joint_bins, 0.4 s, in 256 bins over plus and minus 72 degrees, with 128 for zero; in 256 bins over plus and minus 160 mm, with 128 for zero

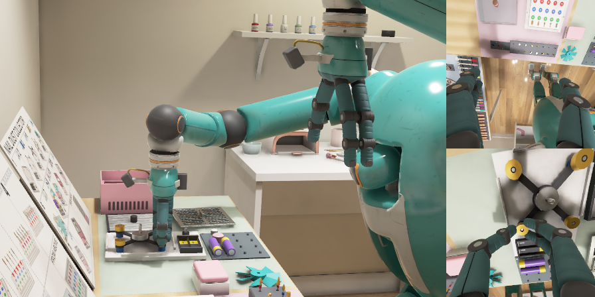R joints 85 37 -48 83 68 -103 155, 555 -100 43, 0 -1 -100, -16 -99 1, 11, tips 0 -14 145, 12 13 146, -12 14 146. L joints 115 94 -56 114 -60 111 -35, 383 302 318, 0 0 -100, 0 -100 0, 126, tips 0 75 145, 12 -74 147, -12 -74 147. Torso joints 420. Base. Camera 746 1070 481, -25 -95 -21, -97 25 4

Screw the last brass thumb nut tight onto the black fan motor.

130 129 125 128 131 129 96 32 128 124 129 128 133 129 128 133 129 128 128 128 128 128 128 128 255 128 128 128 128 128 128 128 128 128 128 128 128 128
